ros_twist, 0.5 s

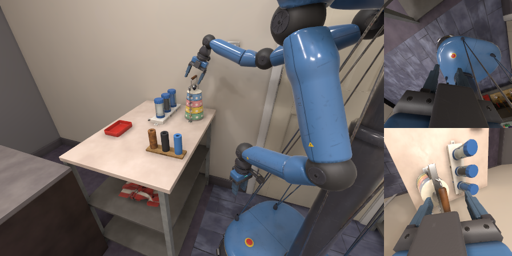R 724 127 1041, 26 32 -91, 71 57 41, 80. L 169 205 654, 0 0 -100, 0 -100 0, 42. Base. Camera -221 682 1333, 75 -43 -51, -50 -86 -1

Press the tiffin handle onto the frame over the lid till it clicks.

right_twist: {linear: {x: -0.034, y: -0.004, z: 0.115}, angular: {x: 0.00, y: 0.00, z: 0.00}}
right_gripper: {position: 0.080}
left_twist: {linear: {x: 0.000, y: 0.000, z: 0.000}, angular: {x: 0.00, y: 0.00, z: 0.00}}
left_gripper: {position: 0.042}
cmd_vel: {linear: {x: 0.000, y: 0.000}, angular: {z: 0.000}}
